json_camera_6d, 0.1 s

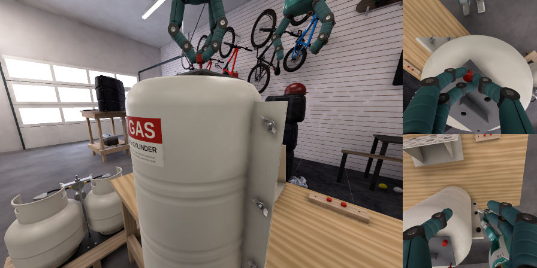R 250 -220 352, -1 98 22, 68 16 -72, 59, tips 0 -39 146, 12 37 147, -12 38 147. L -4 -150 253, 5 97 25, -100 4 4, 0, tips 0 11 145, 12 -13 146, -12 6 141. Base. Head -10 12. Camera 1062, 0 -98 -21
{"right": {"position": [0.250, -0.220, 0.352], "rotation": [0.736, -0.145, 0.662, 0.677, 0.165, -0.717], "gripper": 0.059, "thumb": [0.000, -0.039, 0.146], "index": [0.012, 0.037, 0.147], "middle": [-0.012, 0.038, 0.147]}, "left": {"position": [-0.004, -0.150, 0.253], "rotation": [-0.026, 0.249, -0.968, -0.998, 0.042, 0.038], "gripper": 0.000, "thumb": [0.000, 0.011, 0.145], "index": [0.012, -0.013, 0.146], "middle": [-0.012, 0.006, 0.141]}, "base": [0.000, 0.000, 0.000], "head": [-0.169, 0.216]}

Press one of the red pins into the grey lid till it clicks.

{"right": {"position": [0.250, -0.220, 0.352], "rotation": [0.736, -0.145, 0.662, 0.677, 0.164, -0.717], "gripper": 0.060, "thumb": [0.000, -0.039, 0.146], "index": [0.012, 0.038, 0.147], "middle": [-0.012, 0.038, 0.147]}, "left": {"position": [-0.004, -0.147, 0.254], "rotation": [-0.026, 0.249, -0.968, -0.998, 0.044, 0.038], "gripper": 0.000, "thumb": [0.000, -0.006, 0.136], "index": [0.012, 0.011, 0.135], "middle": [-0.012, 0.011, 0.139]}, "base": [0.000, 0.000, 0.000], "head": [-0.167, 0.216]}
